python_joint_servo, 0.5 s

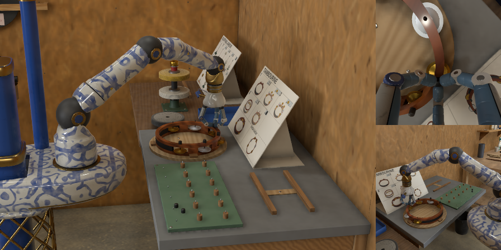R joints -19 51 10 65 -9 64 27, 603 239 907, 1 0 -100, 100 3 1, 8, tips 0 -12 131, 10 5 131, -10 6 131. Torso joints 522. Base. Camera 71 -1758 1705, 19 91 -36, 98 -21 0
arm.servo_j([-0.323, 0.897, 0.175, 1.130, -0.151, 1.119, 0.469])
arm.gripper.move(0.008)
arm.move_thumb(0.000, -0.012, 0.131)
arm.move_index(0.010, 0.005, 0.131)
arm.move_middle(-0.010, 0.006, 0.131)
torso.move(0.522)
base.move(0.000, 0.000, 0.000)

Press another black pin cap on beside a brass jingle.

arm.servo_j([-0.323, 0.893, 0.175, 1.125, -0.150, 1.131, 0.468])
arm.gripper.move(0.012)
arm.move_thumb(0.000, -0.015, 0.132)
arm.move_index(0.012, 0.006, 0.131)
arm.move_middle(-0.011, 0.006, 0.131)
